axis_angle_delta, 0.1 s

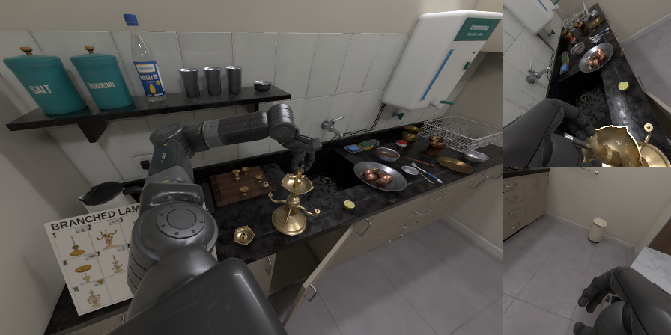R 96 -732 221, 9 32 -94, 96 -27 0, 19, tips 15 30 124, 23 64 125, 7 64 125, -10 40 66, -22 39 59. L 428 366 298, 1 -1 -100, -100 -6 -1, 30, tips 15 -24 125, 24 -69 125, 6 -69 125, -10 -41 66, -21 -39 59. Base. Head 57 38. Camera 35 71 666, 43 66 -61, 84 -54 0

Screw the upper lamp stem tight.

right position: 0.0 0.0 0.0; thumb: 0.0 0.0 0.0; index: 0.0 -0.1 0.0; middle: 0.0 0.0 -0.1; ring: 0.0 0.0 0.0; little: 0.0 -0.1 -0.1
left position: 0.1 -0.1 0.0; rotation: -0.02 0.01 1.00 23.5; gripper: 3.0; thumb: 0.0 0.0 0.0; middle: 0.0 0.0 0.0; ring: 0.0 0.0 -0.1; little: 0.1 0.0 0.0
base: 0.0 0.0 0.0
